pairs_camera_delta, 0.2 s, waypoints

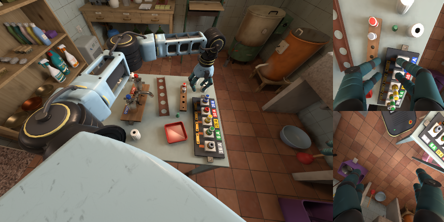R 455 139 252, 0 54 84, -54 -70 46, 112, tips 19 -66 131, 19 66 131, -19 66 131, -19 -66 131. L 166 -128 580, 0 55 84, 100 -8 4, 31, tips 18 24 131, 19 -24 131, -19 -23 131, -19 23 131. Base. Head 35 57. Camera 542, 0 -54 -84

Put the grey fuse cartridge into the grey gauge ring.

R: position x=+0 y=+0 z=+0 rotation rx=-0.1 ry=+0.0 rz=+0.0 | L: position x=-37 y=-8 z=+38 rotation rx=+0.0 ry=-0.2 rz=+0.1 grip=-1 thumb thumb_x=+0 thumb_y=+1 thumb_z=+0 index index_x=+0 index_y=+0 index_z=+0 middle middle_x=+0 middle_y=+0 middle_z=+0 ring ring_x=+0 ring_y=+0 ring_z=+0 | base forward=+0 left=+0 turn_left=+0.0
